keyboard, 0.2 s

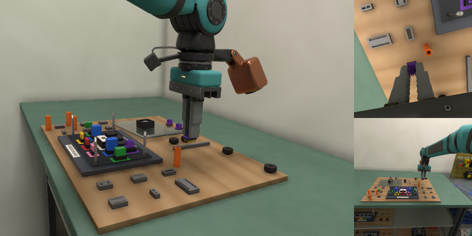R 36 157 560, 1 100 0, -51 1 86, 11. Camera 256, 1 23 97, 100 -5 0

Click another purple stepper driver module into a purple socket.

> a39 r10 w24 x11
